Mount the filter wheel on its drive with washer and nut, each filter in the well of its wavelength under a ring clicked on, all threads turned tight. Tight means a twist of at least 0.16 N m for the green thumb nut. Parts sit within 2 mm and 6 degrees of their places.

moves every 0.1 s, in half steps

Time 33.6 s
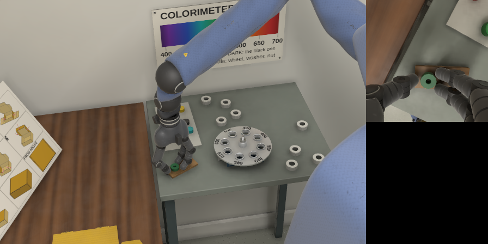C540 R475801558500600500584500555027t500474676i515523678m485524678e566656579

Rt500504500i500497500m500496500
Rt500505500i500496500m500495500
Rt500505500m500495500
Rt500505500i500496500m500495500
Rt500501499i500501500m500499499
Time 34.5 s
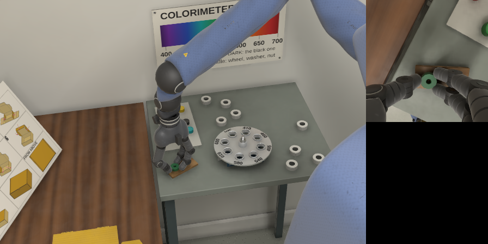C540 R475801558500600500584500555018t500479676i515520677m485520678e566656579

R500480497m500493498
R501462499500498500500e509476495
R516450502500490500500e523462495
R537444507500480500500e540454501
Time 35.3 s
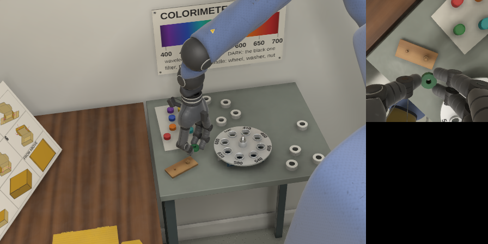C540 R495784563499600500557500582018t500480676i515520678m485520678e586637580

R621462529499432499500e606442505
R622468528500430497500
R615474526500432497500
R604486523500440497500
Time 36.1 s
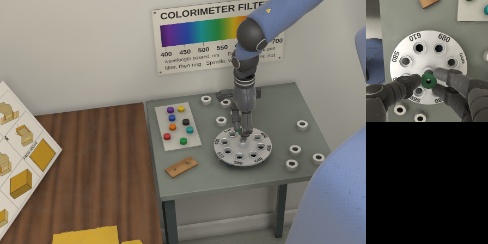C540 R530781572499600499491501600018t500480676i515520678m485520678e619630585

R499498496501500499500
hold
hold
hold
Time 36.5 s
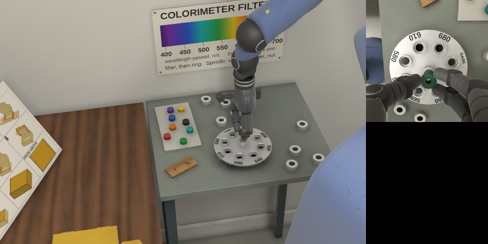C540 R530781572500600500491500600018t500480676i515520678m485520678e619630585

R497502497
hold
R497502497
R499504496
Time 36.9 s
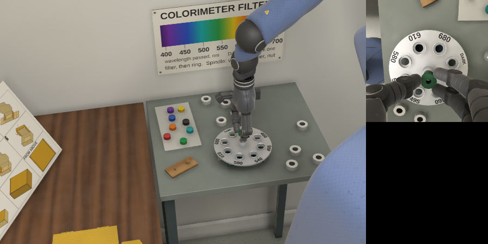C540 R530781572500600500491500600018t500480676i515520678m485520678e618630585

R500508497
R500510497
R500498497
hold
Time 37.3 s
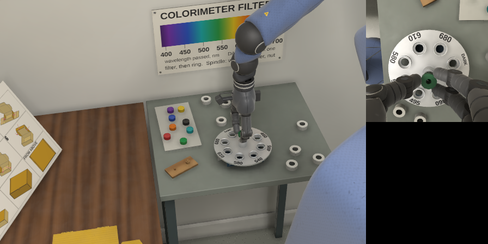C540 R530782572500600500491500600018t500479676i515519677m485519678e618631586

hold
hold
hold
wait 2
R499494499
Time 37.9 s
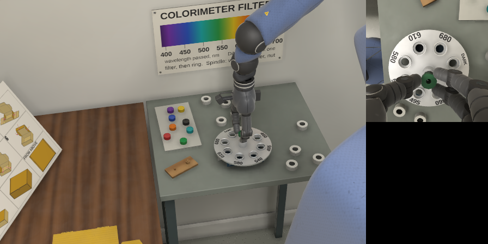C540 R530782572500600500491500600018t500480676i515520678m485519678e618631586

R499492499
hold
hold
R500502497
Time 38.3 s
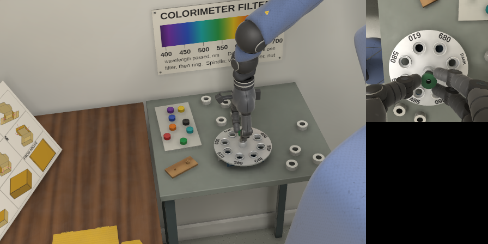C540 R530782572500600500491500600018t500480676i515520678m485519678e618630586

R500506497
R500510497
R499510496
R499510496
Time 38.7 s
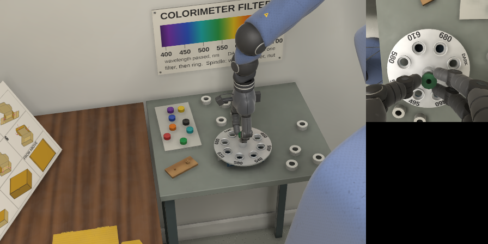C540 R530784572500600500491500600017t500480676i515520678m485520678e618632586

R499506496
R499504496
hold
hold
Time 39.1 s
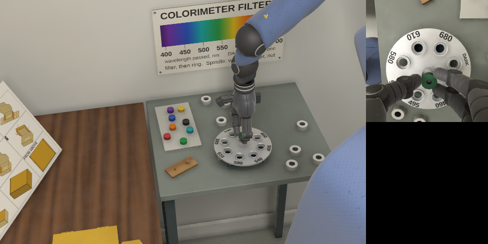C540 R530785572500600500491500600017t500480676i515520677m485520678e617632587

R496498496500540500500
R494498497500580500500e507524516
R496500498500600500500t500505498m500491497
R497498497500600500500e511528517
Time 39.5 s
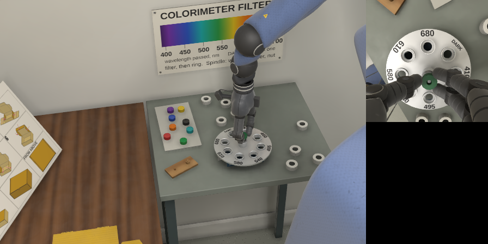C540 R530785572500600500543500590016t500481676i515519677m485521678e618636589

R499498499500600500500
R497498500500600500500e511528517
R499498499500600500500
R499498499500600500500e509526516
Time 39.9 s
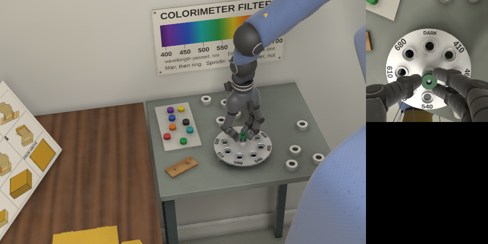C540 R530785573500600500592500539016t500481676i515518677m485520678e621641592

R499498499500600500500
R499498499500602500500
R500498497500600500500e511528514
R500498497500600500500
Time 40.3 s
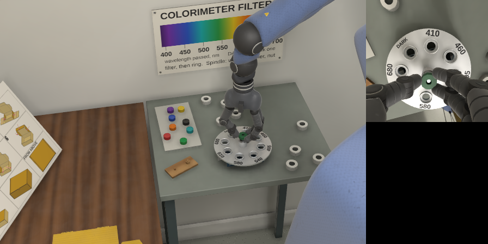C540 R530785573500600500595500468016t500480676i515518677m485519678e623646595

R500498497500598500500e511524512
R501500499500598500500
R501498499500600500500
R502498496500602500500e511524512
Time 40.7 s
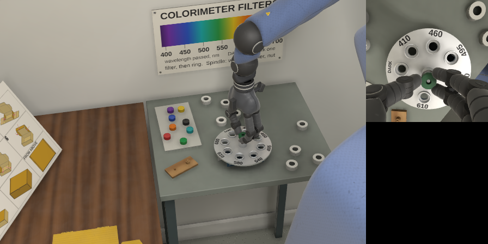C540 R530785574500600500550500413016t500480676i515518677m485519678e625651598

R502500496500600500500
R502498496501598499500
R502498496500600500500e507526510
R502498496500600500500
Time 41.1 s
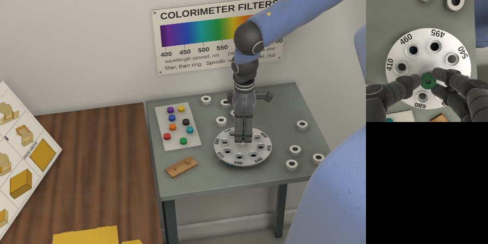C540 R531785574500600500481500402016t500479676i515517677m485518678e627655599

R502498496500598500500e510524510
R502498496500600500500
R502498493500600500500e508522509
R502500493500600500500
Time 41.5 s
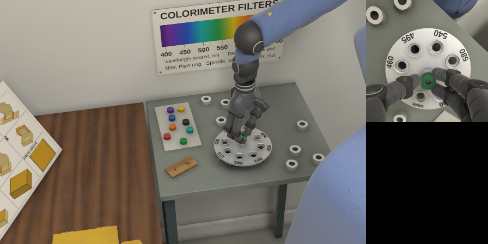C540 R531785573500600500421500439016t500479676i515517677m485518678e628659601

R500498494500600500500e505522509
R500498494500600500500
R499498493500600500500e504522507
R499498493500600500500
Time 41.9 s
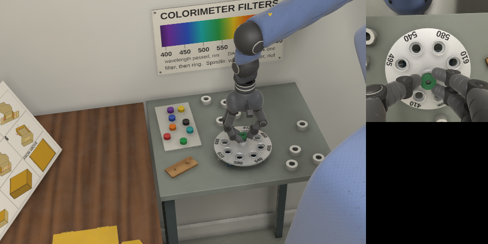C540 R531785573500600500400500506016t500480676i515517677m485518678e628663603

R499498493500600500500e507520507
R499498493500600500500
R497498494500588500500e503518506
R499498496500552500500
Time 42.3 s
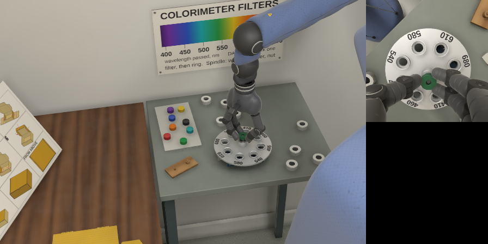C540 R531785572500600500424500565016t500480676i515517677m485519678e629667604

R499498496
R499498496500502500500
hold
R499498496500498500500t500504499i500499499m500495498
R500498497500494500500t500501500i500499500m500499500e503488497
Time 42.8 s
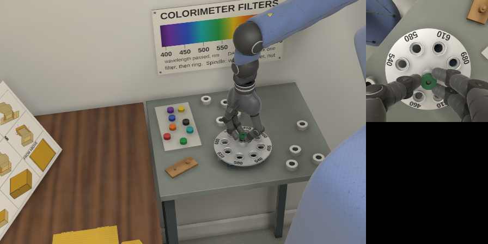C540 R531785572500600500426500568016t500480676i515517677m485519678e629667604

R500498497500482500500t500499500i500501500m500501500e499466490
R500498497500452500500t500497500i500502500m500502500e496460487
R499498499500424500500t500497500i500503500m500503500
R500498500500408500500i500502500e499482493
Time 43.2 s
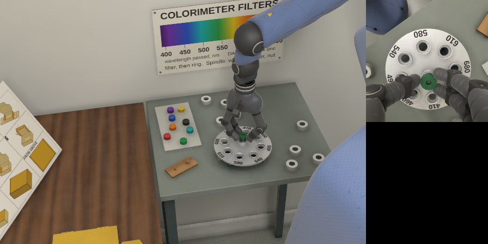C540 R531785572500600500409500542021t500477676i515520677m485522678e628660601

R500498500500404500500
R500496500500404500500i500501500m500501500e499482493
R499498499500402500500
R497498500500402500500t500499500i500502500
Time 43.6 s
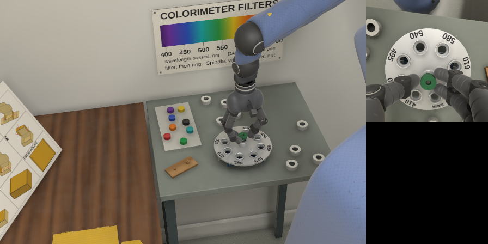C540 R531785573500600500404500473023t500477676i515521677m485523678e627656600

R497498500500404500500i500502501e500502500
R497496500501406499500
R499496499501404499500
R499496499500400500500e496484493
